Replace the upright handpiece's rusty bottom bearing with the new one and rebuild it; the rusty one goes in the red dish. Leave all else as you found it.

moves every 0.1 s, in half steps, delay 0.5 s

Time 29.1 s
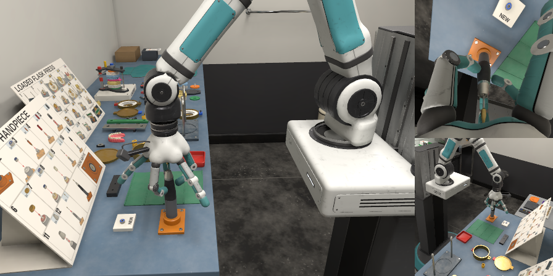C526 R479609413500600500550500587030t500477633i612464629m514518633r486519633l388463629e551476426

hold
R502498503500496500500t500502500m498498500r501498500
R502498503500488500500t500505500m496496500r503496500
R501498502500454500500t500505500r503496500
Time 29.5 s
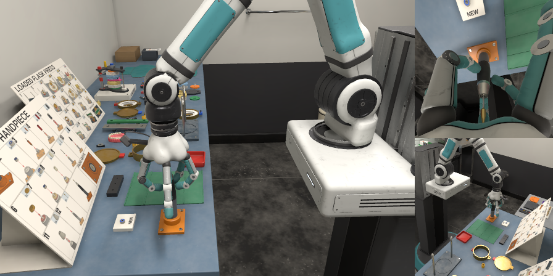C526 R479609414500600500592500538030t500477633i612464629m514518633r486519633l388463629e552476426

R501498502500416500500t500505500m497496500r503495500
R501498502500398500500t500505499m497495499r503495499
R502498503500394500500t500502498m499497498r502498498
R502500503499394498500t500507494i498501502m496494494r506495494l504501503
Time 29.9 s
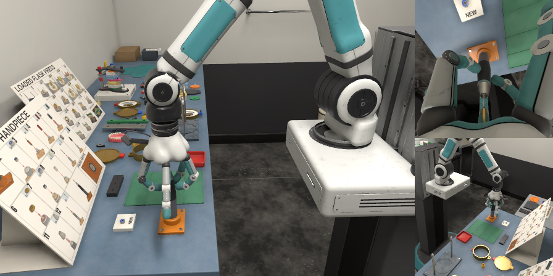C526 R479609414500600500593500537030t500477633i612464629m514518633r486519633l388463629e552476426

R501500502499394498500t500512490i496501504m493490491r508491491l506502505
R501498502498394501500t500513489i494502505m493490491r509491491l506502505
R501498502498394501500i494502505l506502505
R501498502500394500500i494502505l506502505
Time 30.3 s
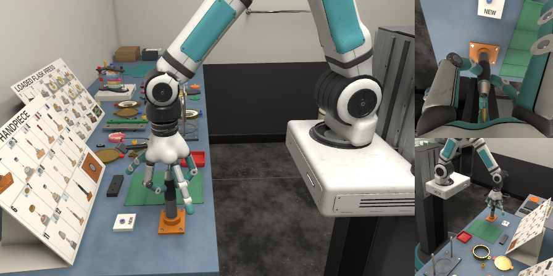C526 R479609413500600500562500578021t500482634i612464629m510515634r488515634l388463629e552476426

R501498502500394500500i494502505l506502504
R501498502500396500500i494502504l506502504
R501498502500396500500i494502504l506502504
R501498502500394500500i493502504l507502504
